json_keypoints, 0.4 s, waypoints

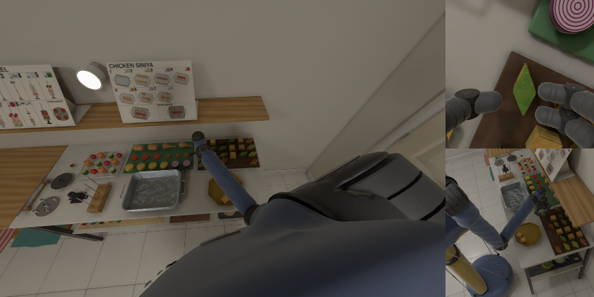R 699 -194 48, -1 0 -100, 100 -7 -1, 38, tips 0 -31 159, 15 30 160, -15 29 160. Base. Head -29 52. Camera 123 -40 950, 54 -30 -79, -48 -88 0
{"arm": {"points": [700.6, -194.5, 168.4, 670.3, -192.2, 48.7, 728.3, -196.4, 48.1], "thumb": [0.0, -31.2, 159.0], "index": [15.2, 29.6, 160.4], "middle": [-15.2, 29.5, 160.4]}, "base": [0.0, 0.0, 0.000], "head": [-0.500, 0.900]}

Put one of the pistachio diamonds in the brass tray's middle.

{"arm": {"points": [706.6, -194.1, 166.4, 677.3, -192.4, 46.4, 735.6, -195.0, 46.4], "thumb": [0.0, -31.4, 159.1], "index": [15.2, 29.1, 160.3], "middle": [-15.2, 29.0, 160.3]}, "base": [-0.1, -0.1, -0.001], "head": [-0.498, 0.900]}
